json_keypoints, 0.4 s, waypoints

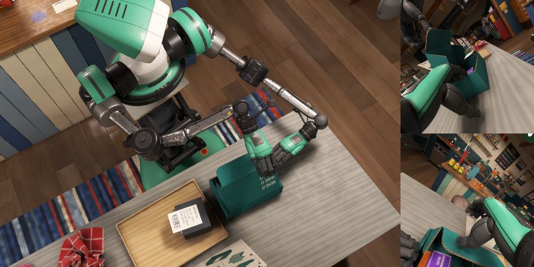R 588 103 1121, 30 -6 -95, 93 -21 31, 64, tips 15 8 124, 21 87 125, 4 86 125, -12 87 122, -28 89 109. L 539 212 919, -3 -56 -83, 5 83 -56, 89, tips 15 5 124, 21 -99 125, 4 -99 125, -12 -99 122, -28 -97 106. Base. Camera 926 -293 2395, -40 20 -89, 60 79 -9
{"right": {"points": [551.8, 111.0, 1234.7, 549.6, 112.1, 1107.6, 627.2, 94.9, 1133.6], "thumb": [15.1, 7.9, 124.4], "index": [21.3, 86.6, 125.0], "middle": [4.0, 86.5, 125.2], "ring": [-12.2, 86.8, 121.9], "little": [-27.8, 89.1, 109.2]}, "left": {"points": [543.1, 278.7, 1018.1, 542.1, 256.8, 888.2, 536.2, 166.7, 949.0], "thumb": [15.2, 5.1, 124.2], "index": [21.1, -98.5, 125.3], "middle": [3.9, -98.9, 125.2], "ring": [-12.4, -98.6, 121.6], "little": [-27.6, -96.8, 106.2]}, "base": [0.0, 0.0, 0.000]}

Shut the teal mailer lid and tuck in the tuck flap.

{"right": {"points": [530.3, 117.2, 1194.0, 513.4, 120.8, 1068.0, 594.0, 103.0, 1084.9], "thumb": [15.2, 6.6, 124.2], "index": [21.2, 87.2, 125.2], "middle": [3.9, 86.9, 125.2], "ring": [-12.2, 86.9, 121.9], "little": [-27.8, 89.3, 109.2]}, "left": {"points": [543.9, 275.7, 1006.7, 540.8, 252.8, 880.0, 536.7, 173.3, 928.9], "thumb": [15.2, 4.5, 124.1], "index": [20.9, -84.4, 127.3], "middle": [4.0, -85.7, 125.4], "ring": [-12.4, -98.8, 121.5], "little": [-28.1, -98.5, 104.9]}, "base": [0.0, -0.1, 0.000]}
